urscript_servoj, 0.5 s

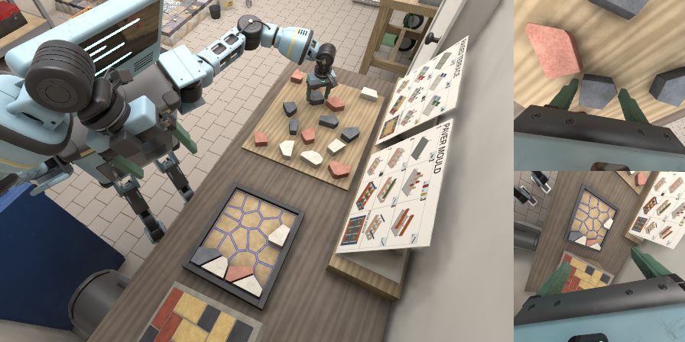R joints 157 9 -77 61 -62 102 -89, 471 12 495, 19 31 -93, 39 85 36, 110. L joints 97 109 -87 75 -80 78 -62, 214 772 46, 0 0 -100, -46 -89 0, 74. Torso joints 414. Base. Camera 833 -44 927, -45 34 -83, 62 79 -1
servoj([2.7346, 0.1492, -1.3452, 1.0690, -1.0794, 1.7730, -1.5575]) # right
rq_move(0) # right
servoj([1.6939, 1.9087, -1.5109, 1.3152, -1.4011, 1.3605, -1.0872]) # left
rq_move(85) # left
set_torso([0.414])
set_base([0.000, 0.000, 0.0000])

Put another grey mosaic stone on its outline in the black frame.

servoj([2.7343, 0.1517, -1.3447, 1.0718, -1.0788, 1.7729, -1.5568]) # right
servoj([1.6914, 1.9243, -1.4745, 1.3292, -1.4054, 1.3841, -1.0834]) # left
rq_move(130) # left
